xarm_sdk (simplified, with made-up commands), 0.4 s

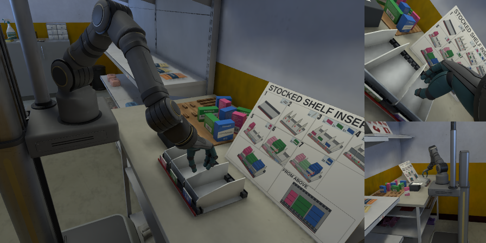R 335 -398 88, 5 -1 -100, 100 3 5, 26, tips 12 21 105, 17 59 106, 4 59 105. Base. Camera 45 -867 495, 40 81 -44, 90 -43 3
arm.set_servo_cartesian([335.1, -398.2, 88.2, 177.2, 0.5, 91.6])
arm.set_gripper_position(269)
arm.move_thumb(12.3, 20.6, 105.2)
arm.move_index(17.4, 58.7, 106.0)
arm.move_middle(3.7, 58.7, 105.5)
base.move(0.0, 0.0, 0.0)

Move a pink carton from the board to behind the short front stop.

arm.set_servo_cartesian([436.1, -320.9, 119.4, 178.2, 5.0, 99.0])
arm.set_gripper_position(463)
arm.move_thumb(12.3, 10.6, 104.2)
arm.move_index(17.4, 67.6, 105.0)
arm.move_middle(3.6, 67.4, 105.4)
